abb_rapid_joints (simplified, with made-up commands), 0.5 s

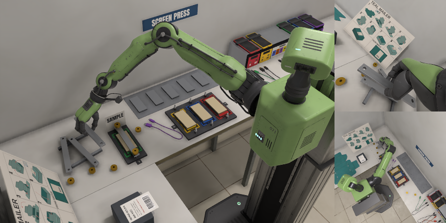R joints -46 124 79 17 115, 568 -495 138, 8 -4 -100, 98 18 7, 18, tips 15 30 124, 24 64 125, 6 64 125, -10 43 56. Torso joints 634. Base. Camera 762 442 1128, -37 -61 -70, -86 52 -1
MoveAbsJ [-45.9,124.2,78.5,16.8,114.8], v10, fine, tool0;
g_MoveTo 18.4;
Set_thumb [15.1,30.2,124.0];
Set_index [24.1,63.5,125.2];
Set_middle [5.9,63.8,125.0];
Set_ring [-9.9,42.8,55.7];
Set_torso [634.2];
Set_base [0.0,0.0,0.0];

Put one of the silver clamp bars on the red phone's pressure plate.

MoveAbsJ [-45.7,124.1,78.7,16.6,114.7], v300, fine, tool0;
g_MoveTo 3.8;
Set_thumb [18.0,57.5,113.3];
Set_index [22.0,50.2,120.5];
Set_middle [5.4,50.0,119.2];
Set_ring [-9.9,42.8,55.6];
Set_base [-127.8,0.0,0.0];
